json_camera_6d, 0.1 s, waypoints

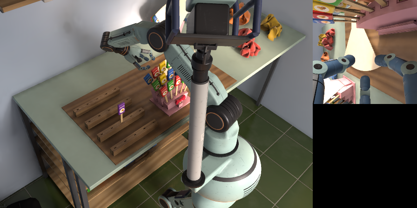R -38 -218 1651, 71 27 65, -69 45 57, 38, tips 0 -27 147, 23 14 146, -23 14 146. Base. Camera 1242, 6 -68 -73
{"arm": {"position": [-0.038, -0.218, 1.651], "rotation": [0.137, 0.850, -0.508, -0.687, 0.451, 0.570], "gripper": 0.038, "thumb": [0.000, -0.027, 0.147], "index": [0.023, 0.014, 0.146], "middle": [-0.023, 0.014, 0.146]}, "base": [0.000, 0.000, 0.000]}

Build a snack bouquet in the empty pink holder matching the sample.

{"arm": {"position": [-0.027, -0.213, 1.740], "rotation": [0.345, 0.727, -0.594, -0.530, 0.673, 0.516], "gripper": 0.038, "thumb": [0.000, -0.028, 0.146], "index": [0.025, 0.014, 0.146], "middle": [-0.023, 0.014, 0.146]}, "base": [-0.001, 0.000, 0.000]}
